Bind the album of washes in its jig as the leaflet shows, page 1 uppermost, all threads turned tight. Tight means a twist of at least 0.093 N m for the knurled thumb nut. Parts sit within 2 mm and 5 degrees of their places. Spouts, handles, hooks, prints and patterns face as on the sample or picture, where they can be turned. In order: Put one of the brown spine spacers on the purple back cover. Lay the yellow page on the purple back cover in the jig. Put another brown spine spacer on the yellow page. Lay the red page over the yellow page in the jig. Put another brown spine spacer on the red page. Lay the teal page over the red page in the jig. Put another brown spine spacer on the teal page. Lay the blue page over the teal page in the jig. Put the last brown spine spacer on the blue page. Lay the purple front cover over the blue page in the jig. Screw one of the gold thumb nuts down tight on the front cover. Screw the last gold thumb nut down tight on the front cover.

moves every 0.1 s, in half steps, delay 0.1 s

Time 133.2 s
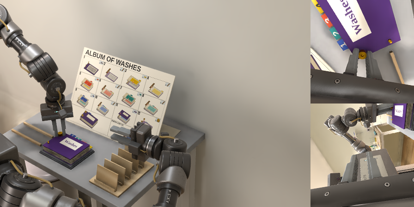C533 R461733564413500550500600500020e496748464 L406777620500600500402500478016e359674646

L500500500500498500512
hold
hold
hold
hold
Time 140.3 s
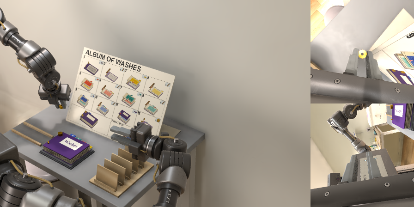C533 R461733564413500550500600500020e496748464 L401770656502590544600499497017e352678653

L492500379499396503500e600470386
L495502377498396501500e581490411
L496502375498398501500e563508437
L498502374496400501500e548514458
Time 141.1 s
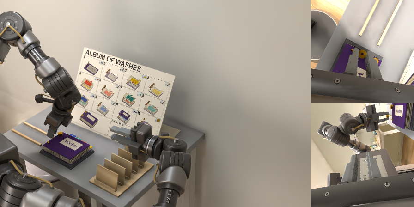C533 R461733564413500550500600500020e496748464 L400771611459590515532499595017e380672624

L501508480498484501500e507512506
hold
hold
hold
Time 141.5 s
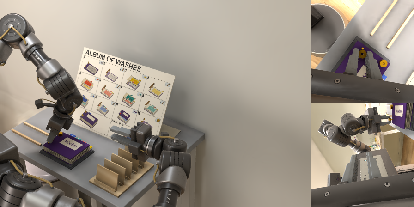C533 R461733564413500550500600500020e496748464 L400772607457590510522500598017e381675625

L497500499
L492502501
L488502502
L488504502
L488504502
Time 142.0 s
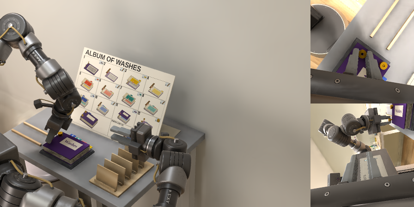C533 R461733564413500550500600500020e496748464 L398773608457590510522500598017e381675626

L492506501
L496508501
L500510500
L500512500
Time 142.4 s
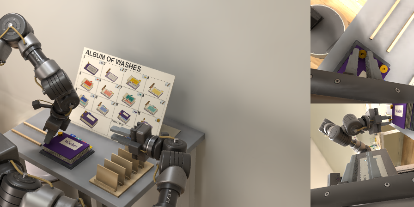C533 R461733564413500550500600500020e496748464 L397774608457590510522500598017e380675628

L500496500
hold
hold
hold
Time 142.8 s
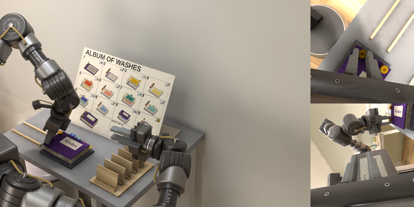C533 R461733564413500550500600500020e496748464 L397774608457590510522500598017e380675628

hold
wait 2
L500498500500504500500
L500500500500512500500
L500504500500524500500
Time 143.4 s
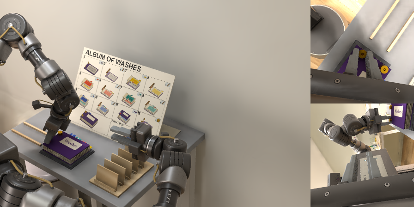C533 R461733564413500550500600500020e496748464 L397774608458590510524500597017e380675628

L500506500500532500500
L499506498500534500500
L499506498500530500500
L500502500500518500500
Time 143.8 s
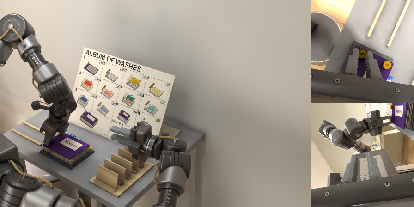C533 R461733564413500550500600500020e496748464 L397775608461590519543500590017e382674624

L502502499
hold
hold
L500500500
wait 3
L500500500500500500510
hold
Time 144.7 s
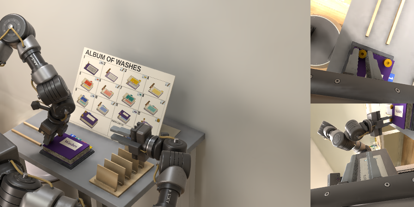C533 R461733564413500550500600500020e496748464 L397775608462590521548500588017e382674623

hold
hold
L500500500499500498500
L500502500497500493500
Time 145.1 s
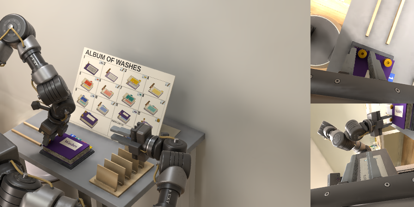C533 R461733564413500550500600500020e496748464 L397775608462590521548500588027e382674623

L500504500492500486500
L500504500485500473500
L498504501480500465500
L498502501478500459500
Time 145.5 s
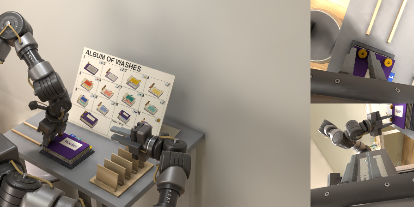C533 R461733564413500550500600500020e496748464 L397776608471594517548500588027e378673629

L498502501478500461500
L499500498481500469500
L499500498488500479473
hold
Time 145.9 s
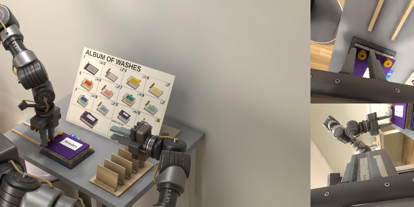C533 R461733564413500550500600500020e496748464 L397776608496600503548500588027e363675645

L502500499
hold
hold
hold
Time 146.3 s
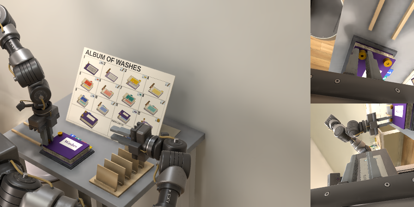C533 R461733564413500550500600500020e496748464 L397776608500600500548500588016e360676647

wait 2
L500500500500540500500e499496498
L500500500500582500500
L500500500500614500500e499498498
L500500500500622500500
